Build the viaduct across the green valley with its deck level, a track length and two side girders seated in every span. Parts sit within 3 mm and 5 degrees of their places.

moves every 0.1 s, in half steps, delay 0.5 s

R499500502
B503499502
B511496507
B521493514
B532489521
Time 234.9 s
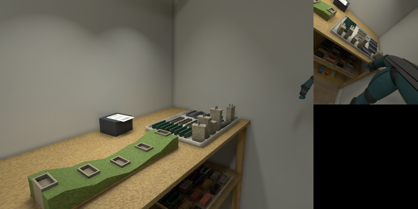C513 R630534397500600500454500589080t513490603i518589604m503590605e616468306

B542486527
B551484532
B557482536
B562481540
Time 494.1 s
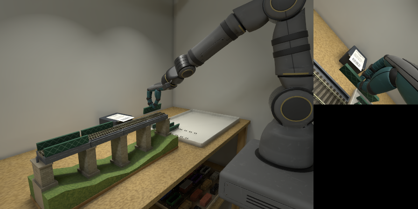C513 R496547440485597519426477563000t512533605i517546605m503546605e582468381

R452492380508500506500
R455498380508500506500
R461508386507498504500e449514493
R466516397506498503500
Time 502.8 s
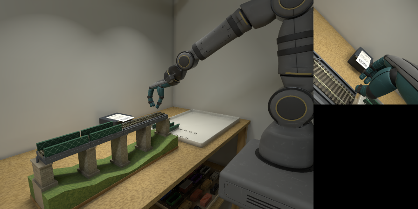C513 R500546438486599505424486563013t513526604i518552606m503552605e585468380

R545572579
R536568565500500503500
R528560550
R520548536
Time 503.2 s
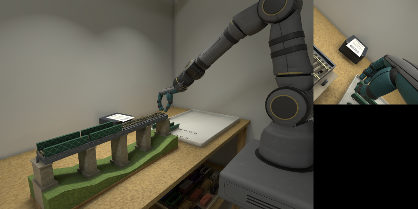C513 R510556454484599504425485565013t513526604i518552606m503552605e582469388

R515536524
R508522514
hold
R501502501
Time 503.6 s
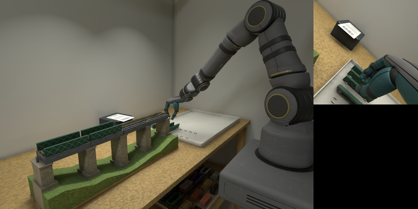C513 R518569468482598503426485565013t513526604i518552606m503552605e581474402

hold
hold
hold
hold
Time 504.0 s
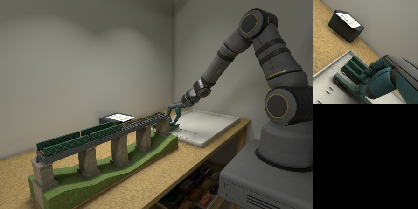C513 R520575472482598504426484565013t513526604i518552606m503552605e580478409

hold
R499500499
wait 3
R503500497
R504502496
R504506496
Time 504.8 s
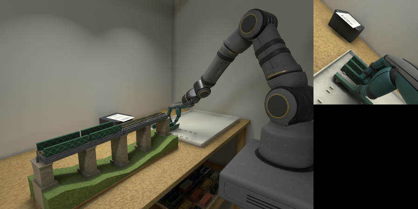C513 R520575472482598504426484565013t513526604i518552606m503552605e580478409

R501512499
R500518500
R500520500
R501518501
R501516501
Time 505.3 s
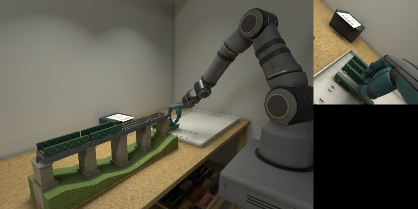C513 R521575471482598504426484565013t513526604i518552606m503552605e580477409

R500512500
R500508500
R500504500
hold
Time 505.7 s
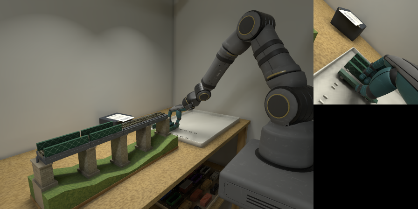C513 R521579471482598504426484565013t513526604i518552606m503552605e579478410

hold
Rt500503500i500496500m500497500
Rt500505500i500494500m500495500
Rt500505500i500494500m500495500
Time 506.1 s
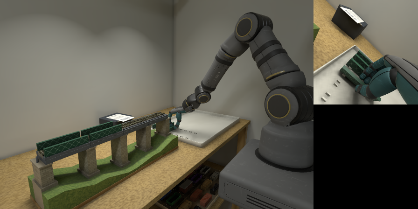C513 R521581471482598504426484565013t513526604i518552606m503552605e578479411

Rt500505500i500493500m500495500
Rt500503500m500495500
Rt500503499i500496498m501499499
Rt501508497i499494497m501498498
Rt501514495i499492496m501497498
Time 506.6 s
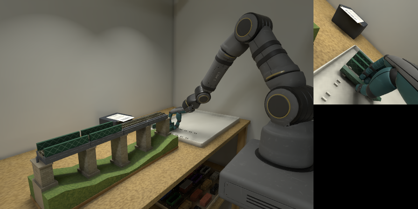C513 R521581471482598504426484565008t513529604i518549606m503550605e578480411

Rt501514494i499491496m500496498
R500500500t501513495i500490496e487500493
Re468500484
Ri499490496e455500476
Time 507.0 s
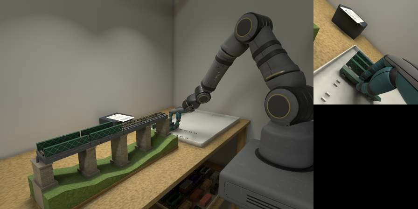C513 R521581471482598504426484565003t513530605i518545606m503546606e578479411

Re450502473
Re448504472
Re447508470
R501500501e444512470
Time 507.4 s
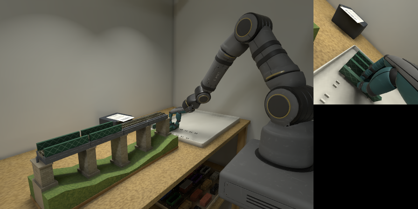C513 R521581471482598504426484565000t513533604i518545605m503546605e577480411

Re441516467
Re439520467
Re436528464
Re432536460
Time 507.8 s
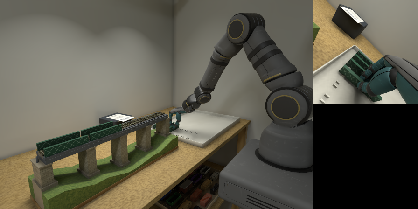C513 R521581471482598504426484565000t513533604i517545605m503546605e569480407

Re429546457
Re428554456
R500500503500502500500e428566456
R500498503e435570460
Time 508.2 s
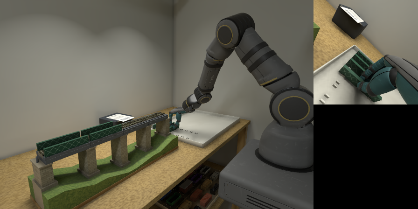C513 R521581471482598503426484565000t513533604i517545605m503546605e558483401

R500482503e460544466
R499462499e489506471
R496436490503500500500
R489414477504500502500
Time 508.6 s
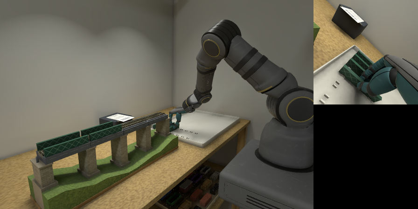C513 R521581471482598503426484565000t513533604i517545605m503546605e545490394

R485398461506500503500
R482392446507498504500e545442411
R479394432510498505500e550454395
R477400420511500506500e551470383
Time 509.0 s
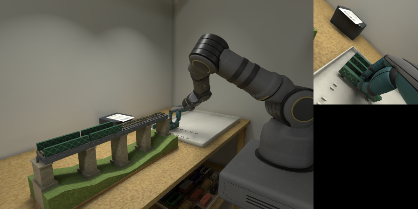C513 R521578471482598504426484566000t513533604i517545605m503546605e537499387

R470410410513500507500e550490375
R462420401513498507500e546512371
R453436395513498507500
R445450392513498507500
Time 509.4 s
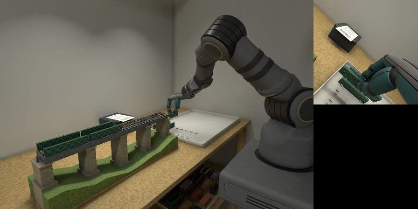C513 R518560465481598507426481565000t513533604i517545605m503546605e544489375

R434466392513498507500
R424480396511498506500
R415496402511498506500
R410508408511498506500
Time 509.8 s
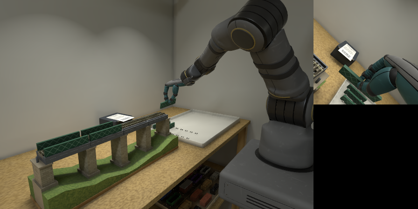C513 R513543449477596515427473563000t513533604i517545605m503546605e552486353

R409520418508500506500
R416528428507500504500
R428532441
R445530453
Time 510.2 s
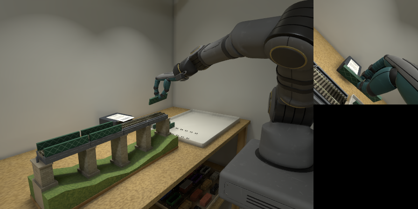C513 R501536429473594522428465560000t513533604i517545605m503546605e561495332

R463526466
R475520477
R489512488
hold
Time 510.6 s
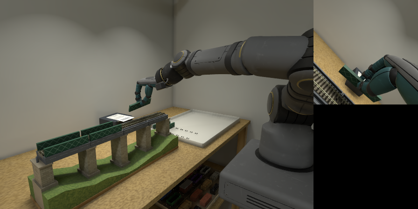C513 R485539413470591528429459557000t513533604i517545605m503546605e564504324

hold
R500498503
hold
Rt502511496m500495498
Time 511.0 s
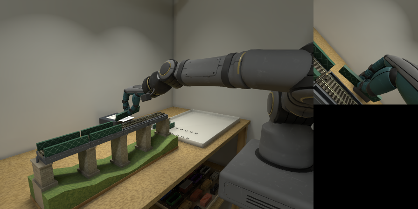C513 R476544406469591529429458557000t513533604i517545605m503546605e564509322

Ri500492497
hold
Rm501496498
hold
hold
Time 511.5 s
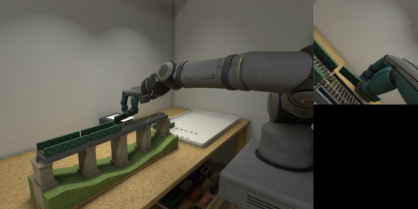C513 R476544405469591529429458557000t513533604i517545605m503546605e564509322

hold
hold
hold
hold
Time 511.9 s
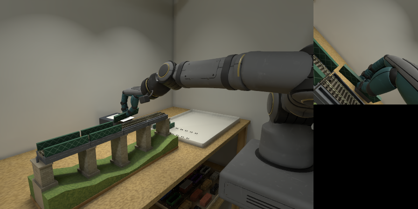C513 R476544405469591529429458557000t513533604i518545606m503546605e564509322

hold
hold
R501500504
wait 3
R501506504499498499500
R501512504499496499500
R501514504e494504503
R500510503499498499500e496508498
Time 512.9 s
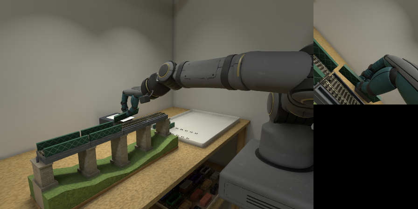C513 R476544405469591529429458557000t514533604i518545606m504546605e563509322

R503506500
R504502499499500499500
R501502499492502491500
R494500500485502481500
R490500504478504477500
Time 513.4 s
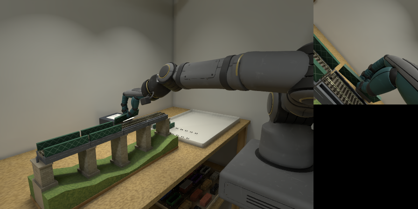C513 R476546406469591528428459556000t514533604i518545606m504546605e563509322

R490500510475504477500
R491502511472504482500
R495504513473502487500
R497506511478500494500
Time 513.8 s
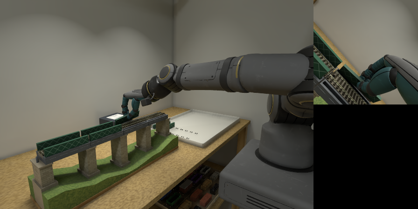C513 R476547405471592526427461556000t514533604i518545606m504546605e563509322

R501508510482500498500
R501504507487500501500
hold
R500500503
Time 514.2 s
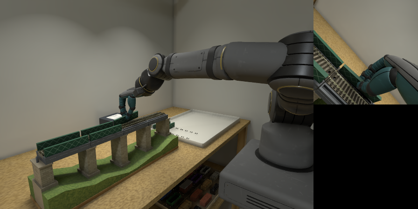C513 R475548405485598512424481562000t514533604i518545606m504546605e557505328

hold
hold
Re507482507
Re522446526
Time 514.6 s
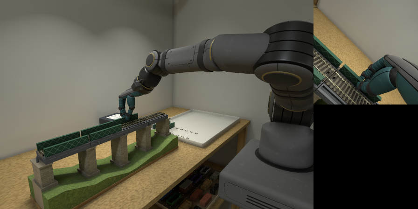C513 R475549406488599500424490565000t514533604i518545606m504546605e554501333

Re534418548
Re539412562
Re538424566
Re532438566
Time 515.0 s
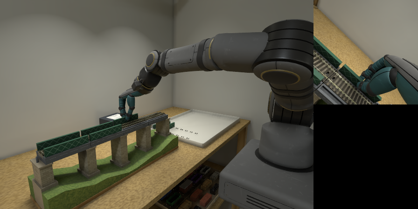C513 R475549406488599499424491565000t514533604i518545606m504546605e554501333

Re528448562
Re522458559
Re520466553
Re517474550
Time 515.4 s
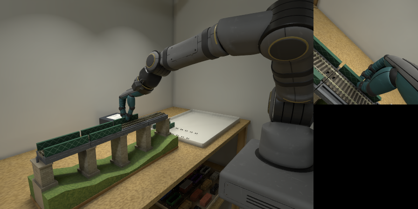C513 R475549406488599499424491565000t514533604i518545606m504546605e559489340

Re516478549
Re514482547
Re513484543
Re512486541
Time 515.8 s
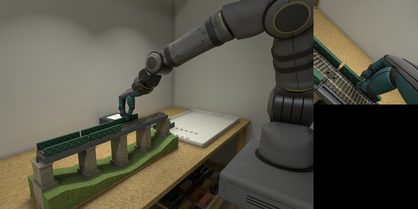C513 R475549406487599499424491565000t514533604i518545606m504546605e564478352

Re510488540
Re509492536
R501498501
hold
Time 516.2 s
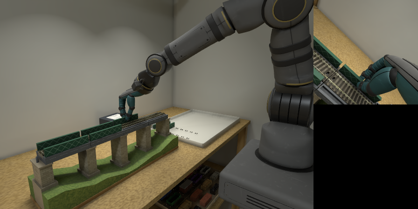C513 R475549406487599499424491565000t514533604i518545606m504546605e567474361

hold
hold
Rt501507498i499495498m500498499
Rt500501500i500499500m500499500
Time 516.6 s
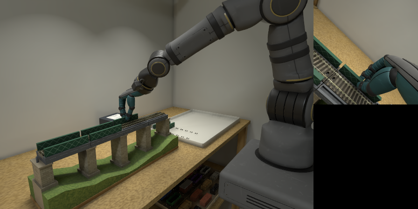C513 R475549406487599499424491565000t514533604i518545606m504546605e569472368

Rt500499500i500501500m500501500
Rt500499500i500501500m500502500
Rt500498500i500502500m500502500
Rt500498500i500503500m500503500
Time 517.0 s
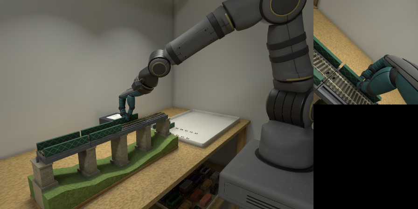C513 R475549406487599499424491565000t514533604i518545606m504546605e570472369

Rt500496500i500506500m500505500
hold
Ri500503500
hold
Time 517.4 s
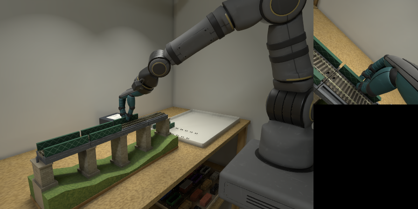C513 R475549406488599499424491565004t513531604i518547606m504547605e570472369

hold
Rt499499500
hold
hold
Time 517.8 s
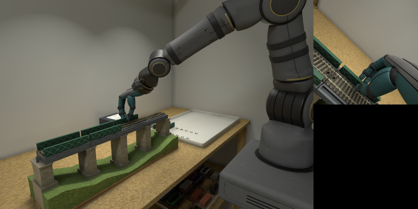C513 R475549406488599499424491565012t513527604i518552606m504552605e570472369

R499494501
R500478503
R500460506
R497446514
R492444529
R487454553
R488470577501500501500
R492492602
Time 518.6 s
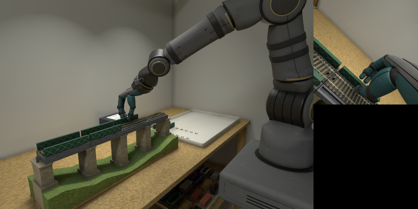C513 R475548406488599499424491565014t512526604i518553606m504553605e570471369

R501512615
R515530621501502504500
R529542615
R542550609503502503500
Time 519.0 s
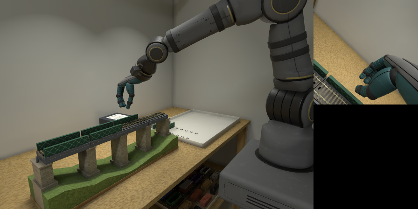C513 R474538411488599499424491565014t512526604i518553606m504553605e572471372

R552554602503500503500
R564558594503500503500
R574562587
R580564581501502501500
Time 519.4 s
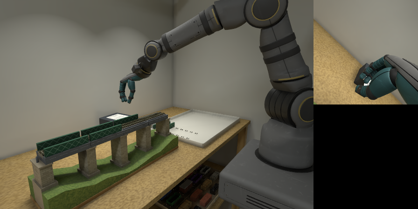C513 R473539430487599500424490565014t512526604i518553606m504553605e566473378

R584564574503502503500
R587564569
R589562565
R585558557501500501500
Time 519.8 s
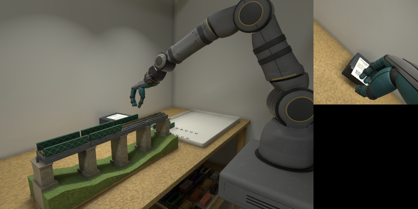C513 R482549449485599502425487565014t512526604i518553606m504553605e566474388

R575550550
R561542544
R546534537
R530526529
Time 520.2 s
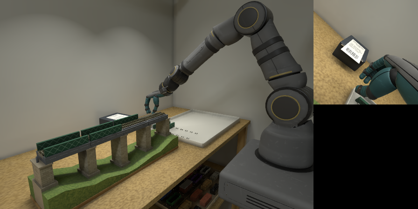C513 R497561463483599503426485566014t512526604i518553606m504553605e573476402

R519518520
hold
hold
R501500501
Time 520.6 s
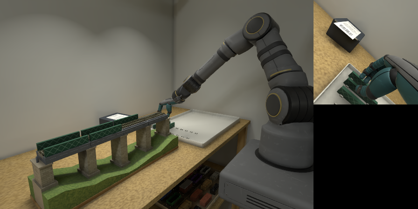C513 R511571472483598504426485566014t512526604i518553606m504553605e587481416

hold
hold
R503500497
R504502496500498500500
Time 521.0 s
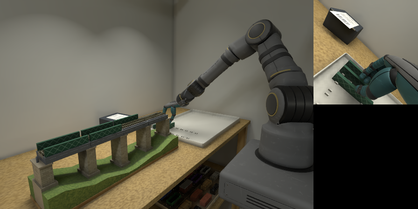C513 R515575476483598504426485565014t512526604i518553606m504553605e591484420

R504506496
R501512499
R500516500
R500518500
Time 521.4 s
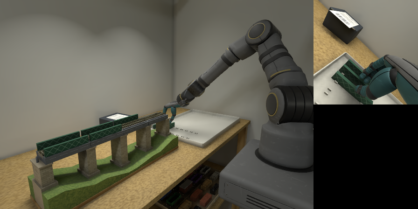C513 R516575476483598504426485565014t512526604i518553606m504553605e592485420

R500518500
R500516500
R500512500
R500508500
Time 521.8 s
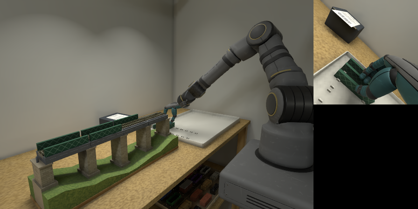C513 R516577476483598504425485565014t512526604i518553606m504553605e593485421

R500504500
hold
hold
hold
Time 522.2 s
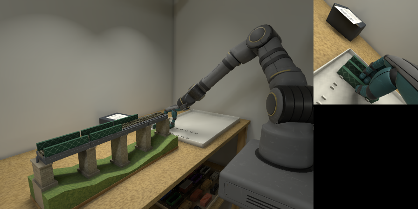C513 R516580476483598504425485565014t512526604i518553606m504553605e594488423

Rt500505500i500493499m500495500
hold
Ri500494500m500495500
Rt500504500i500495500m500495500
